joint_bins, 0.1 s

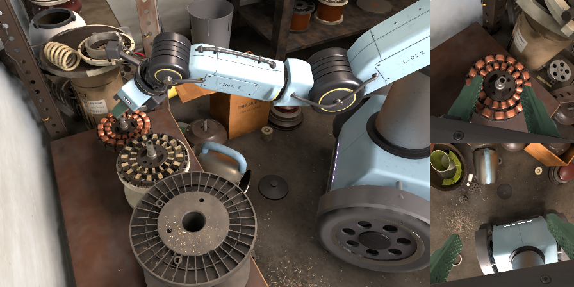R joints 88 6 -78 87 -93 102 -99, 420 39 326, 0 0 -100, 0 -100 0, 110. L joints 39 6 22 68 12 -71 147, 652 368 148, 65 -11 -75, -17 -99 0, 50. Torso joints 21. Camera 274 833 632, 23 -64 -73, -94 -34 0

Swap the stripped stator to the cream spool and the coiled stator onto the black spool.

128 128 128 128 128 128 128 255 129 128 128 124 128 130 127 94 128
